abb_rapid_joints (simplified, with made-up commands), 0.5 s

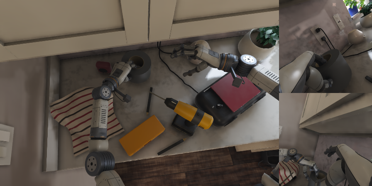R joints 122 49 -134 81 -145 -39 -84, 559 -107 1207, 18 78 -60, 60 40 69, 82, tips 15 -1 124, 24 96 126, 6 95 125, -10 40 67, -21 39 59. L joints 69 23 -54 47 100 -41 -42, 672 68 1027, 29 -39 -87, -67 57 -48, 33, tips 15 -21 124, 24 -70 125, 6 -69 125, -10 -41 58, -21 -41 52. Torso joints 615. Camera 258 120 1833, 35 -7 -93, -27 -96 -3
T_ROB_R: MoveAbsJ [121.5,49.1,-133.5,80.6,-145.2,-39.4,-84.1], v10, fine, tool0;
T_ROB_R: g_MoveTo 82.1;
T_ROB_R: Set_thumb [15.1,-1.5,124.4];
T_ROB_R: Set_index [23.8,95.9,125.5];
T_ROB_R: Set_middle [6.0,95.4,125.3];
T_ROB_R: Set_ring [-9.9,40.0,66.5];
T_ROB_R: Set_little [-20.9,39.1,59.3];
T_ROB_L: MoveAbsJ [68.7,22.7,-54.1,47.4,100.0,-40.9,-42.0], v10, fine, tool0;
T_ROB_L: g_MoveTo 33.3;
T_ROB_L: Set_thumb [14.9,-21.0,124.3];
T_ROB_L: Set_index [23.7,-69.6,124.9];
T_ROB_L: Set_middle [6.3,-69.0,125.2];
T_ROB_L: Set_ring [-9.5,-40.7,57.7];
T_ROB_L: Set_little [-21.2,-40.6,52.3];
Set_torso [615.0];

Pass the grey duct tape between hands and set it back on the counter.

T_ROB_R: MoveAbsJ [113.4,34.4,-134.2,53.0,-152.6,-64.5,-82.1], v300, fine, tool0;
T_ROB_R: g_MoveTo 82.6;
T_ROB_R: Set_thumb [15.1,-1.9,124.3];
T_ROB_R: Set_index [23.7,95.9,125.6];
T_ROB_R: Set_middle [6.0,95.1,125.3];
T_ROB_R: Set_ring [-10.0,40.3,66.4];
T_ROB_R: Set_little [-20.6,39.1,59.1];
T_ROB_L: MoveAbsJ [75.0,15.7,-47.8,33.4,109.6,-64.4,-62.8], v150, fine, tool0;
T_ROB_L: g_MoveTo 18.3;
T_ROB_L: Set_thumb [17.1,-46.9,117.2];
T_ROB_L: Set_index [22.5,-58.2,122.2];
T_ROB_L: Set_middle [6.0,-57.3,121.2];
T_ROB_L: Set_ring [-10.5,-41.7,56.5];
T_ROB_L: Set_little [-21.4,-41.7,51.1];
